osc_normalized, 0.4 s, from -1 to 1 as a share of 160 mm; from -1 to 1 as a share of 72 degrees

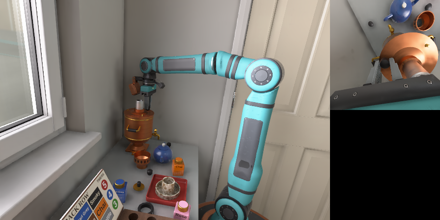R 605 0 240, 0 0 -100, -28 96 0, 25. Camera -66 806 558, 54 -79 -30, -81 -58 8

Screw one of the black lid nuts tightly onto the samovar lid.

[0.000, 0.001, 0.005, 0.000, 0.000, 0.000, 0.30]
